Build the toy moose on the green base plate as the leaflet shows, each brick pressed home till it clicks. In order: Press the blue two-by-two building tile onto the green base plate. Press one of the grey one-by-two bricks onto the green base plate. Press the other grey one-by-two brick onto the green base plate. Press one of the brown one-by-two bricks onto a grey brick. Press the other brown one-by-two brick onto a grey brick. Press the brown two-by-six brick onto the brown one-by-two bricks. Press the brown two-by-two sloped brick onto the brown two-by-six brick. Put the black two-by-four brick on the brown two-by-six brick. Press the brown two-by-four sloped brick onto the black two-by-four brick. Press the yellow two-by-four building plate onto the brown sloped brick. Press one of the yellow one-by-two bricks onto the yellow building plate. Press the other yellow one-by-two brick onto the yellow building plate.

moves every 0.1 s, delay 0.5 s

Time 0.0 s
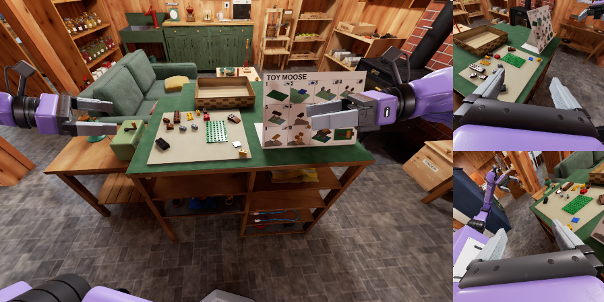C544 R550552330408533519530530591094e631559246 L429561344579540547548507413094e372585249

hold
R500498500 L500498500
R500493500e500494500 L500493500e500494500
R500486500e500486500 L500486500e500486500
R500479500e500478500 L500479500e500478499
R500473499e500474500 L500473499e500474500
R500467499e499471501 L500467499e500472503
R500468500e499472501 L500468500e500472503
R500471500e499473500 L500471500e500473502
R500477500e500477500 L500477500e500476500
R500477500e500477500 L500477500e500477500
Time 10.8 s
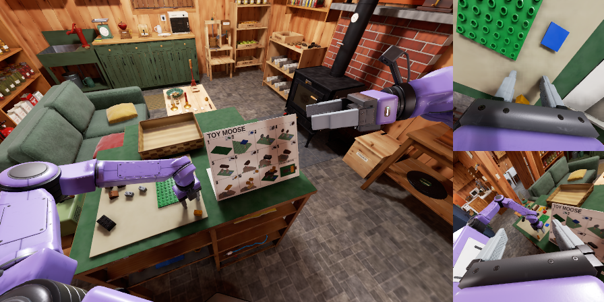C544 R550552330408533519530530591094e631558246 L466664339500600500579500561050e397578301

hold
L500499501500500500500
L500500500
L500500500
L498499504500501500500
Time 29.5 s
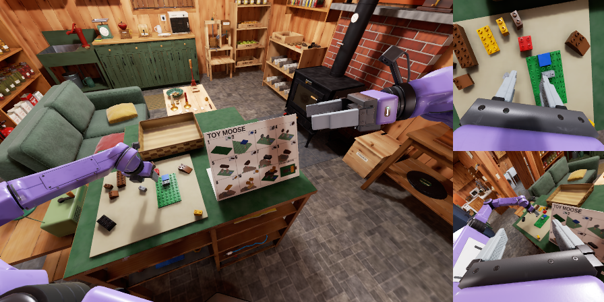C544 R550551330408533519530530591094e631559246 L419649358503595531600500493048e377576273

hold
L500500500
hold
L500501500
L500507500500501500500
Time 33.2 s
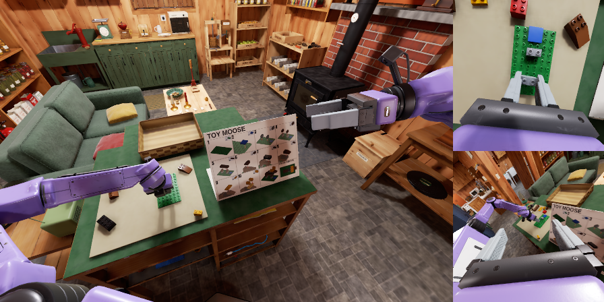C544 R550552330408533519530530591094e631559246 L439656347488594531594500535030e381576283

L500501500
L499505500
L499510499500499500500
L500509499
L501505499
L502502501
L501501503
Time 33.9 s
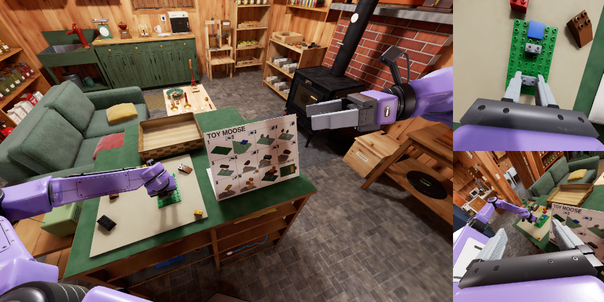C544 R550552330408533519530530591094e631559246 L440657347488594531593500537030e382576284

L499501502
L498501501
L499501499
L502501497
L501505498
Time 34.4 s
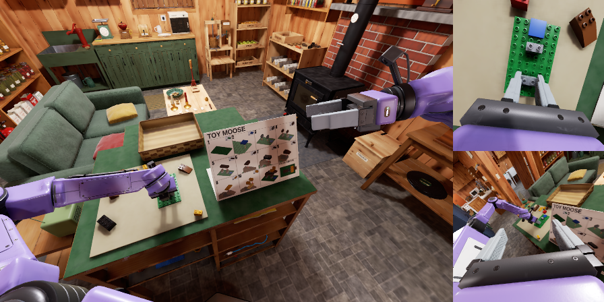C544 R550552331408533519530530591094e631559246 L440660347487594532593500537030e383577285

L500508499
L499508500
hold
hold
hold
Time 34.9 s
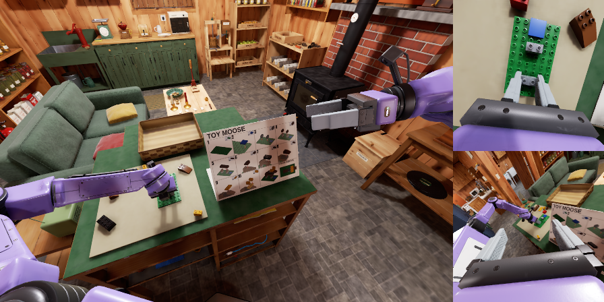C544 R550552330408533519530530591094e631559246 L440660347487594532593500537030e383577285

L500503500
L500500500
hold
L500500500500500500515
hold
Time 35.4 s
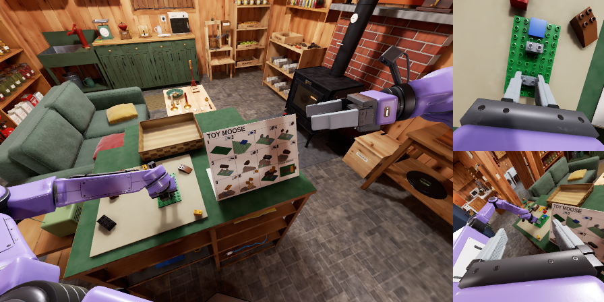C544 R550552331408533519530530591094e630559246 L440660347487594532593500537030e383577286

L500500500
hold
L500498500
L500488500
L498476503500500500497
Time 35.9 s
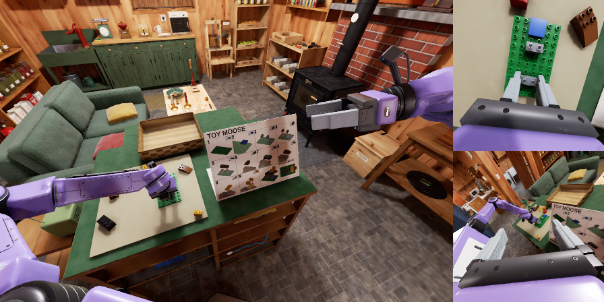C544 R550552330408533519530530591094e631559246 L440660347487594531593500537045e383577285

L490471515500497500500
L479473529500495500500
L469482543500492500495
L464489551501491500491
L461494555501490501500
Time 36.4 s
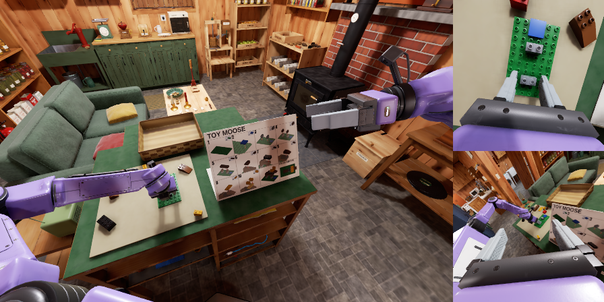C544 R550552330408533519530530591094e631559246 L440658347487594532593500537045e383577285

L461495555501489501494
L461496555502489501500
L462498554502490501497
L465503549502491501500
L470508542502492501500
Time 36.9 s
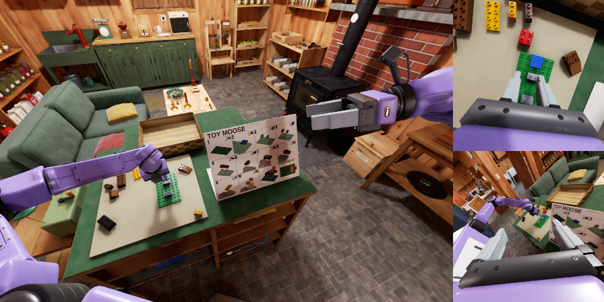C544 R550552330408533519530530591094e631559246 L429649362485594531589500546033e383574285

L479516530
L487521518501497501500
L494517508
hold
hold
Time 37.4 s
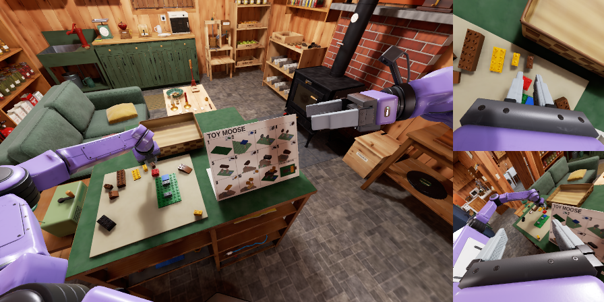C544 R550552330408533519530530591094e631559246 L413649384479593529581500558024e390573294

hold
L501508499
L501515499
L501520499
L501519500
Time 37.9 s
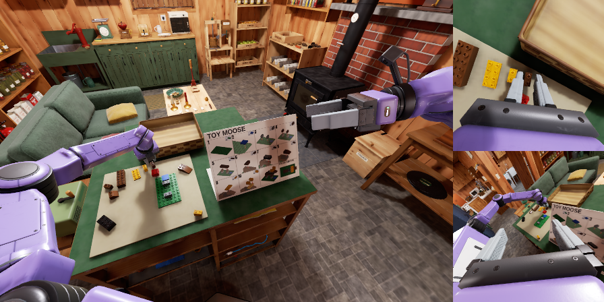C544 R550552330408533519530530591094e631559246 L409655391477593529579500562024e395576300

L501513500
L501508500
hold
hold
hold
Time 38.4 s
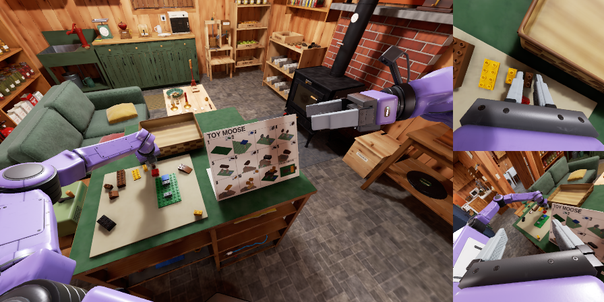C544 R550552330408533519530530591094e631559246 L409660391477593529579500562024e396578300

L500499500501500500476
hold
hold
L499500500
hold
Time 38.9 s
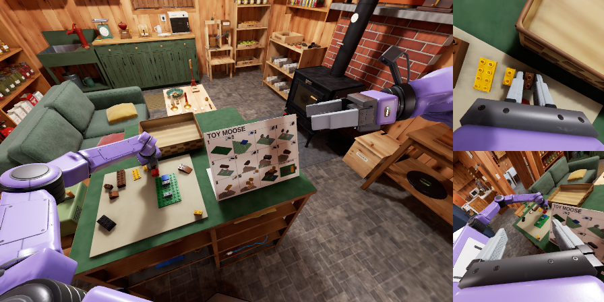C544 R550552330408533519530530591094e631559246 L409663391477593529579500562024e397579301

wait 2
L500488500e496498496
L501475499499502500500e493495494
L505464493497508500500e488488490
L511462486495516499500
L517470476492527499500
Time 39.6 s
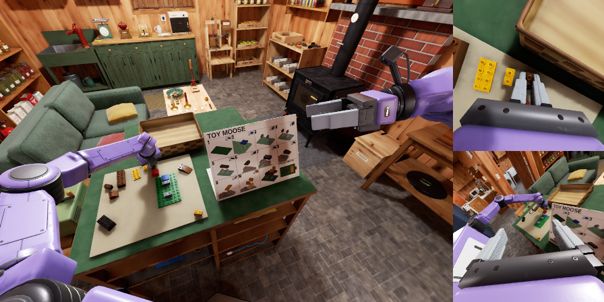C544 R550552330408533519530530591094e631559246 L409662391477593530579500562015e397579301

L522480470491535499500
L524491466491540498500
L525496465492542498500
L525500464493543497500
L526501464495543497500
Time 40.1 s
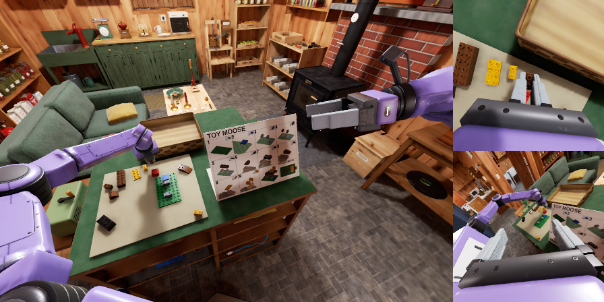C544 R550552330408533519530530591094e631559246 L411651388481594529585501552014e393576298

L526502464497543496500
L526501464499543496500
L526501464501543495500
L526502464502543495500
L525503465503542494500
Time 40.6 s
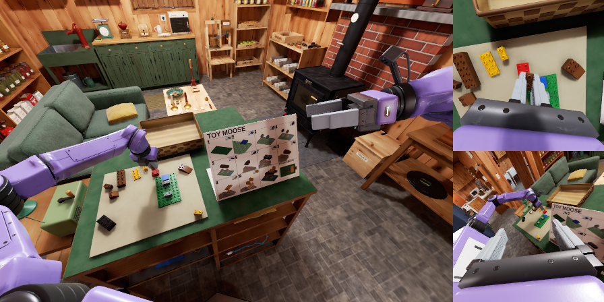C544 R550552330408533519530530591094e631559246 L421647374499597524600502495014e385573289

L524504467505540494500
L521505471505534494500
L517507476505528495500
L512511482504520496500
L508514488503514497500
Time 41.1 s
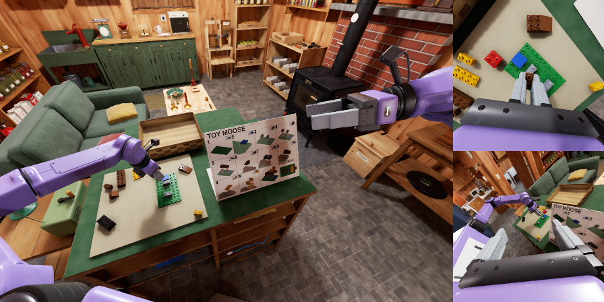C544 R550552330408533519530530591094e631559246 L432647358519596519577497436014e380574280

L505512493502508499500
hold
hold
hold
L499505500
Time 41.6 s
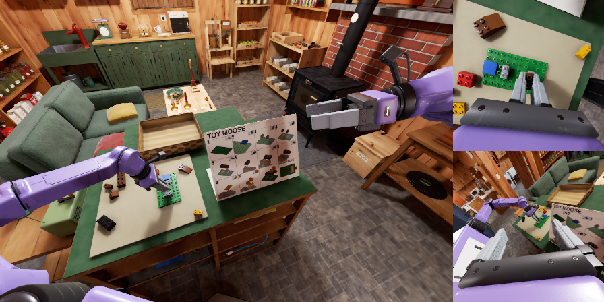C544 R550551330408533519530530591094e631559246 L440651348533593514541499409014e377576273

L498509500500499500500
L497509499
L498505498
L501502498
L503501498
L503501501
